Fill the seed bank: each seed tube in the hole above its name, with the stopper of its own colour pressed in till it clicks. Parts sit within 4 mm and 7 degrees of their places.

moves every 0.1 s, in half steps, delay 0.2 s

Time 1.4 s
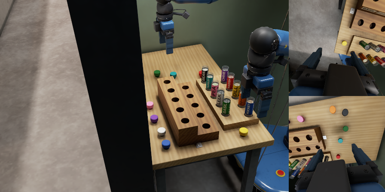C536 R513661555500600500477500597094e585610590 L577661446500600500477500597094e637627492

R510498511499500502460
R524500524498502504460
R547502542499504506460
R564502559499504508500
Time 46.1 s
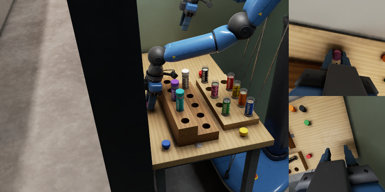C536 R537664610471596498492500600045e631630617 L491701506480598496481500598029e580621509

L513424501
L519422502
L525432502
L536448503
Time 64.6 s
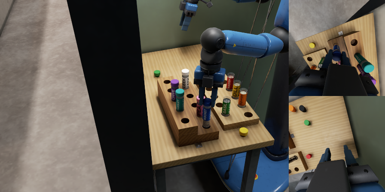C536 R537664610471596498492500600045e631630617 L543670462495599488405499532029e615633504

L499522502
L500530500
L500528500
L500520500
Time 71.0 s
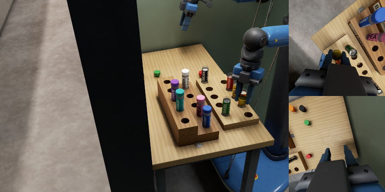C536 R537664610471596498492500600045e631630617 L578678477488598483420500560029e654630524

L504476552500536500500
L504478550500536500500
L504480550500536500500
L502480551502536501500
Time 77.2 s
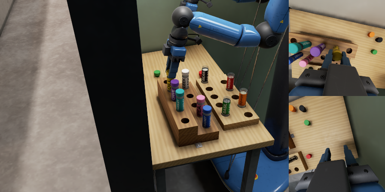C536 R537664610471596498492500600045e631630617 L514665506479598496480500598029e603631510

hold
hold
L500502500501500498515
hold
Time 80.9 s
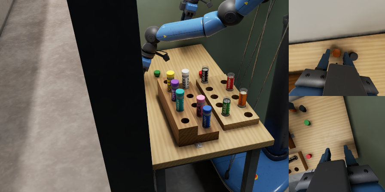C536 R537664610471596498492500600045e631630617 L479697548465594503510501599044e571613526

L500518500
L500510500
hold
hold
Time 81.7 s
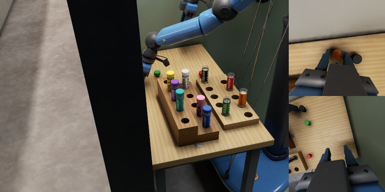C536 R537664610471596498492500600045e631630617 L480702548465594503510501599044e568609527

hold
hold
L501496498
L501484498
L503470499
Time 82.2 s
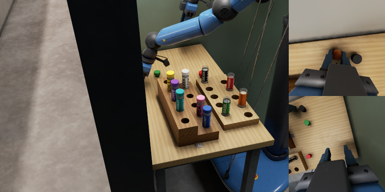C536 R537664610471596498492500600045e631630617 L480702548465594503510501599029e568609527

L517458492500496500500
L534452482500494500500
L552448470500492500500
L565444465500488500500
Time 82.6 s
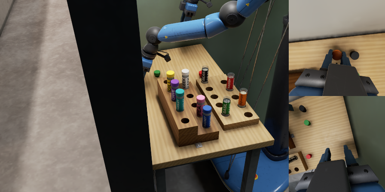C536 R537665610471596498492500600045e631630617 L483693546465594502508501600029e579618524

L569446462500486500500
L566450463500488500500
L569454462500488500500
L577456459498486499500
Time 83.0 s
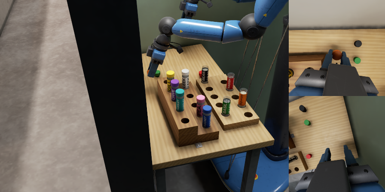C536 R537664610471596498492500600045e631630617 L496683539464593500500500600029e592627520

L583454455499484497500
L585454454501484498500
L580462456500486500500
L572474459498486499500
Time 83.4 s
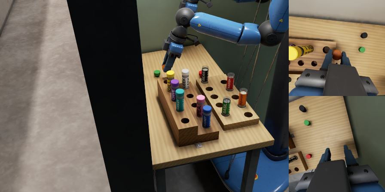C536 R537664610471596498492500600045e631630617 L513672530465593496489500599029e608632515

L575488458498484499500
L586498452498484499500
L594500449500484500500
L597500448500482500500
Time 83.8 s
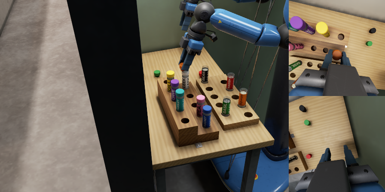C536 R537664610471596498492500600045e631630617 L531667521465593492478500598029e624634511

L598500447500482500500
L595502448498482499500
L597502448499482497500
L597500448500482500500
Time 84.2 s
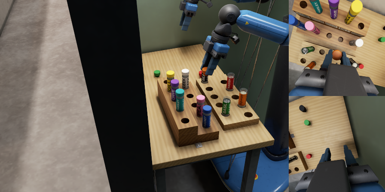C536 R537664610471596498492500600045e631630617 L552667509466593488466500594029e646633508

L591500450500484500500
L585500454498484499500
L571510463498486499500
L551524474498490499500
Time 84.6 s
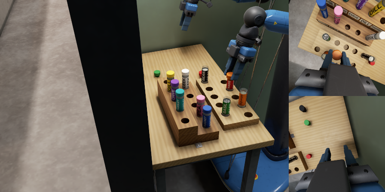C536 R537664610471596498492500600045e631630617 L573667498469594484454500589029e668625512

L529530484
L509528493500498500500
L501520498
L500510500
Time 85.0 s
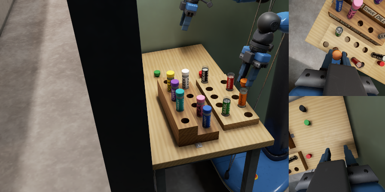C536 R537664610471596498492500600045e631630617 L583672493470593481448501586029e678619521

hold
hold
L501504498
L499508497
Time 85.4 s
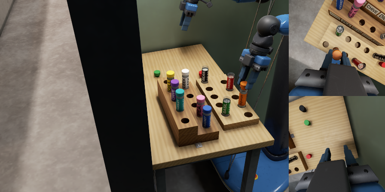C536 R537664610471596498492500600045e631630617 L583675493470593481448500585029e679618521

L498512499
L498514499
L500518500
L502522501
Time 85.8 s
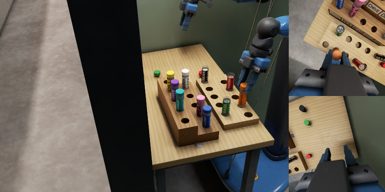C536 R537664610471596498492500600045e631630617 L583677493470593481448500585029e678619522

L502524501
L504530500502500496500
L503530499
hold
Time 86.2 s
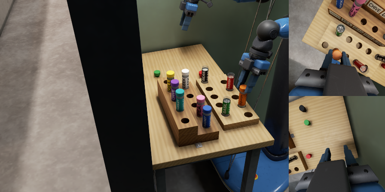C536 R537664610470595497492500600045e631630617 L583679493468593480448500585029e679618521

hold
hold
L504498500
L504470500
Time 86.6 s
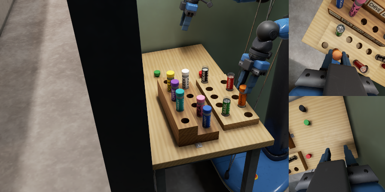C536 R537665610471596497492500600045e631630617 L582679492469593480448500585029e678619522

L496444498
L492434503
L478446510
L461464516
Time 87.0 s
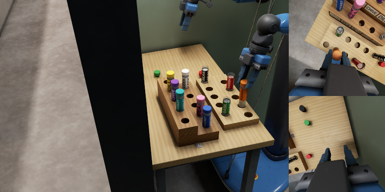C536 R537664610471596498492500600045e631631617 L582669493471594482448500585029e677620521

L436480522499500502500
L414490526
L406494531
L402492534
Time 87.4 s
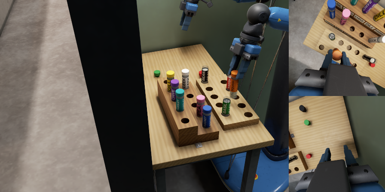C536 R537664610470596498492500600045e631630617 L569664497470593481448501585029e664627511

L402492534501500503500
L407492534
L417492531
L428498525499502502500
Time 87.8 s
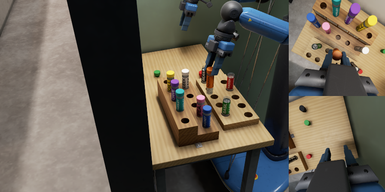C536 R537664610471596498492500600045e631630617 L550663504469593481448500585029e646633509

L444514517
L464526513
L482526507
L495520502
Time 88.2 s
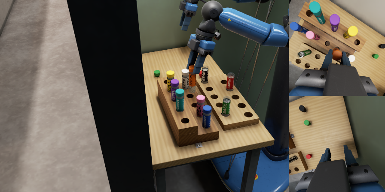C536 R537664610471596498492500600045e631630617 L535664509469593481448500586029e630634510

L502514501
L502508501
L500502500
hold
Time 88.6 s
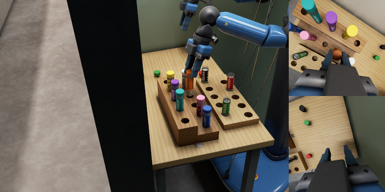C536 R537664610471596498492500600045e631630617 L534669510468593481448500586029e629635510

hold
L500498500501500498500
L502500501
L502504501
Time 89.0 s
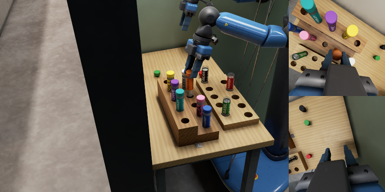C536 R537664610471596498492500600045e631630617 L534669510469593481448500586029e629635510

L502508501
L500512500
L500516500
L500524500
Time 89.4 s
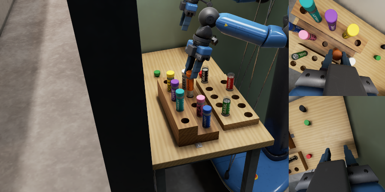C536 R537664610471596498492500600045e631630617 L534670510469593481448500586029e629635510

L500530500
L500528500
L503520499
L503510499
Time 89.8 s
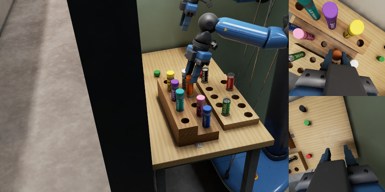C536 R537664610471596498492500600045e631630617 L534676510469593481448500586029e630635510

L500502500
hold
hold
L500502500500500500515
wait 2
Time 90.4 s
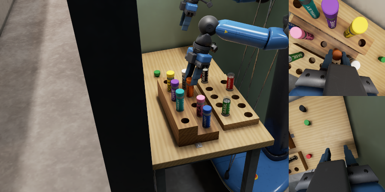C536 R537664610471596498492500600045e631630617 L534678510469593481448500586029e630634510

hold
hold
hold
L500490500
L500474500
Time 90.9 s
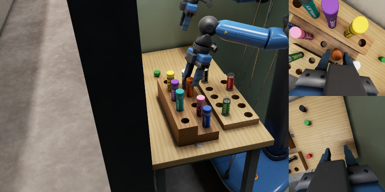C536 R537664610471596498492500600045e631630617 L534678510469593481448500586044e630635510

L498458504
L498446510501504498500
L495450526501512498500
L491470546501520498500
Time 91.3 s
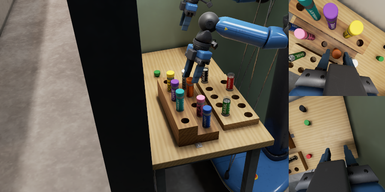C536 R537664610471596498492500600045e631630617 L534671510469593481449500586044e628635510

L490492563499528497500
L494510574500534496500
L501518579502536496500
L508520576502536496500
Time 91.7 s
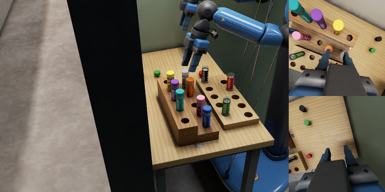C536 R537664610471596498492500600045e631630617 L532666519468594486461501592044e625634511

L517524571502538496500
L523530567501538498500
L533540565502536496500
L540550563502536496500
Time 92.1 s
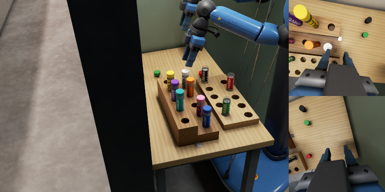C536 R537664610471596498492500600045e631630617 L534670536468595495489501599044e625634511

L546556559502538496500
L554558556502538496500
L555554548501534498500
L553550538501528498500
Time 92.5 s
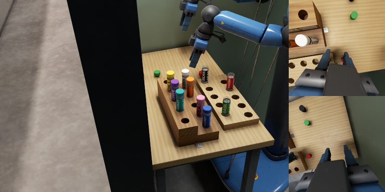C536 R537664610471596498492500600045e631630617 L544683552471596505521501598044e630634509

L539540526501518498500
L519530511501508498500
L505520502
L499512502
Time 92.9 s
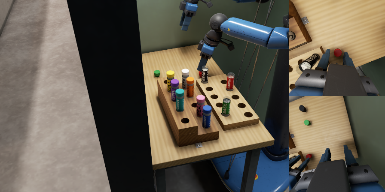C536 R537664610471596498492500600045e631630617 L554693559474596510538501592044e634634506

L498506499
hold
hold
hold
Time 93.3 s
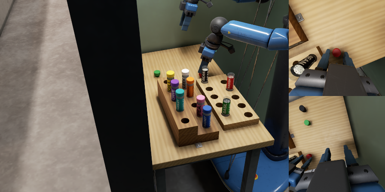C536 R537664610471596498492500600045e631630617 L554696559474596511539500592044e633634506

L500510500
L500522500
L499526502
L499524502
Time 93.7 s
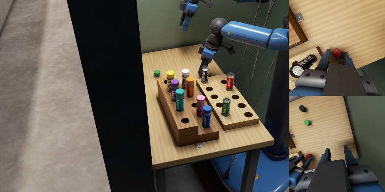C536 R537664610471596498492500600045e631630617 L554698559474596511539500592044e633634506

L500518500
L501510498
hold
hold
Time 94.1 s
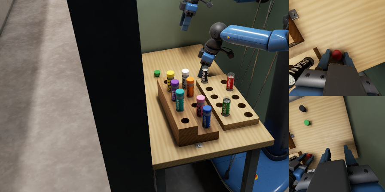C536 R537664610471596498492500600045e631630617 L554702560474596511539500592044e633634507

L500500500500502500476
hold
L500500500500500500500
hold
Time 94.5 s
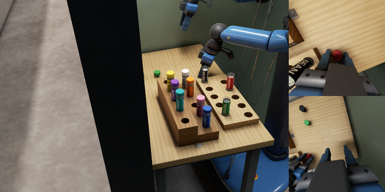C536 R537664610471596498492500600045e631630617 L554702559474596511540500592042e633634507

hold
hold
L500496500
L500484500
L503470497500498500500
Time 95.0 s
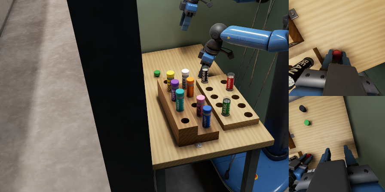C536 R537664610471596498492500600045e631630617 L554702559474596511539500592029e633634507

L516458488500492500500
L531450474500486500500
L547444457500478500500
L555438443500470500500
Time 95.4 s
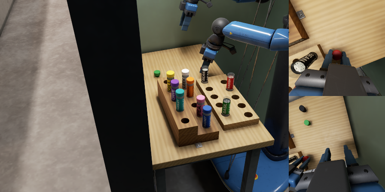C536 R537665610471596498492500600045e631630617 L556695557474596510535500594029e635634505

L557436435500466500500
L551436428498466499500
L544436425498468499500
L536438426500468500500
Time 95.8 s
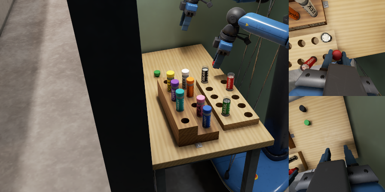C536 R537664610471596498492500600045e631630617 L568681545472596504514500599029e647632496

L528452431500470500500
L521470437498476499500
L517498446498480499500
L512522457500484500500
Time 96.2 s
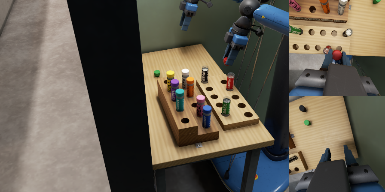C536 R537664610471596498492500600045e631630617 L575669529472596498491499600029e659627492

L505528474500490500500
L500524489
L499516497
L500508500
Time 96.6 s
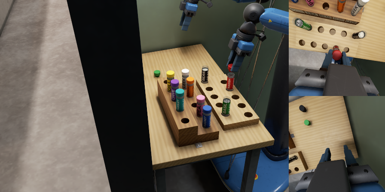C536 R537664610471596498492500600045e631630617 L577673521473596495481500598029e667624494

hold
hold
hold
L500504500
L499510502498500499500
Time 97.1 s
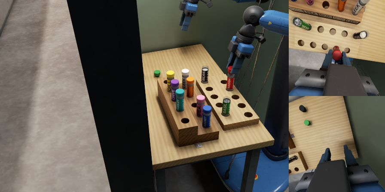C536 R537664610471596498492500600045e631630617 L577675521473596495481500598029e667624494

L499512502
L500514500
L500520500
L500524500
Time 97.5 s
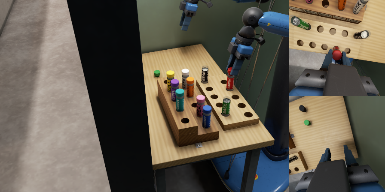C536 R537664610471596498492500600045e631630617 L577677521473596494481501598029e667624494

L502524501
L503528499
L503530497
hold
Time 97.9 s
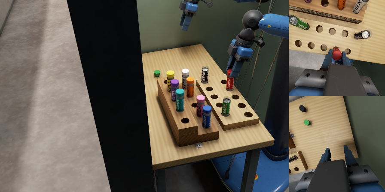C536 R537664610470595498492500600045e631630617 L577679522471596494481501598029e667624494

hold
hold
L503498497
L503470499
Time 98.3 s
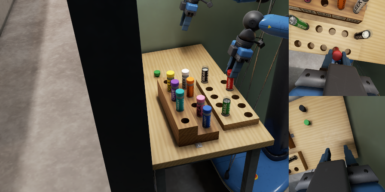C536 R537665610471596498492500600045e631630617 L577679521471596494481500598029e667624493

L496442500
L491434500
L471442501500498504500
L450450500499500508500
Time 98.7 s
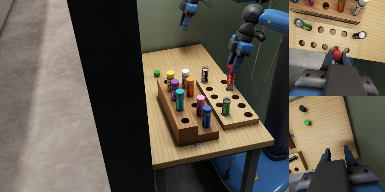C536 R537664610471596498492500600045e631631617 L577671521473596494481501598029e667625494

L426450500497500512500
L410448500497500512500
L407448499498500510500
L409448499499500508500
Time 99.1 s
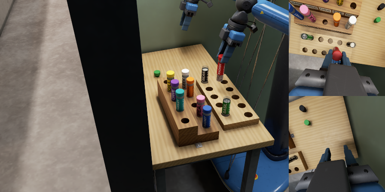C536 R537664610470596498492500600045e631630617 L564659521467594493481500598029e657629500

L419452500499500506500
L426460500
L426472500
L423486501501500498500
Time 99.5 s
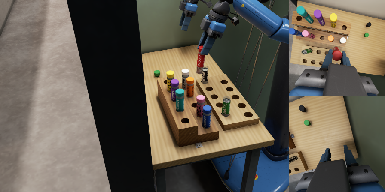C536 R537664610471596498492500600045e631630617 L545649521462592493481500598029e637634508

L421496501502500496500
L421504501502500495500
L423518501503500493500
L428530501502500490500
